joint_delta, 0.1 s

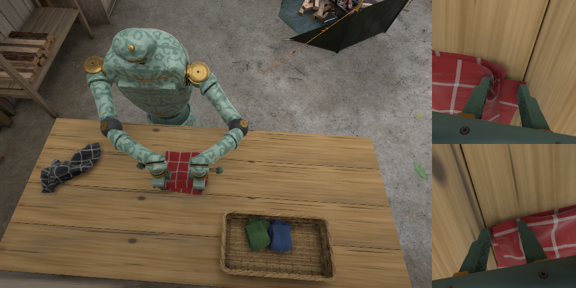R joints 96 -18 -66 47 100 -123 10, 619 110 807, 6 -1 -100, -100 -1 -6, 40. L joints 82 44 -53 94 117 -132 -2, 619 282 809, 7 -1 -100, 100 -1 7, 40. Torso joints 158. Base. Camera 988 364 1900, -48 -2 -88, -6 100 1

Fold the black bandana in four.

R513515507539537459543500 L530513487511538483522500 B500500500
